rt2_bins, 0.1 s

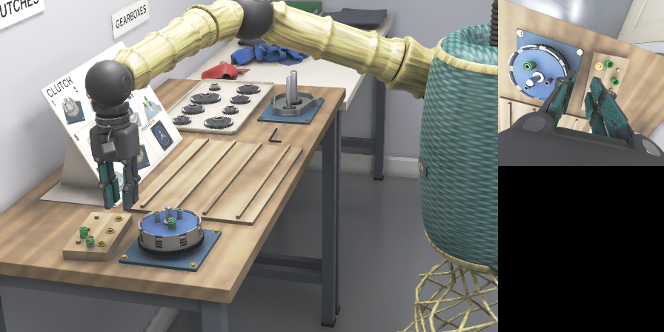R 848 153 115, 0 0 -100, 93 -37 0, 27. Base. Camera 714 1639 793, -7 -92 -39, -100 9 -3

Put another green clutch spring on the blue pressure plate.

0 141 120 121 128 128 128 194 128 128 128
